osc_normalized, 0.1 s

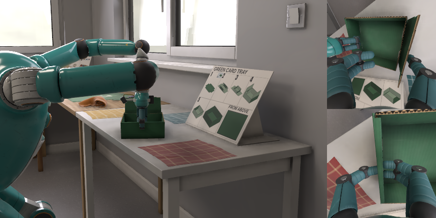R 514 -23 37, -1 -1 -100, 31 95 -1, 4, tips 0 -12 128, 12 9 129, -12 9 129. L 572 144 135, -12 -38 -92, 31 86 -40, 71, tips 0 66 145, 12 -22 131, -12 -21 131. Base. Camera 65 -1405 365, 36 92 -17, 93 -36 -1

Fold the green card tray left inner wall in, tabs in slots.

[0.000, 0.000, 0.000, 0.000, 0.000, 0.000, 1.00, 0.000, 0.000, 0.000, 0.000, 0.000, 0.000, 0.000, 0.000, 0.000, -0.002, -0.006, -0.009, -0.019, 0.007, -0.001, 0.08, 0.000, -0.062, 0.005, 0.000, 0.009, -0.008, 0.000, 0.010, -0.009, 0.000, 0.000, 0.000]
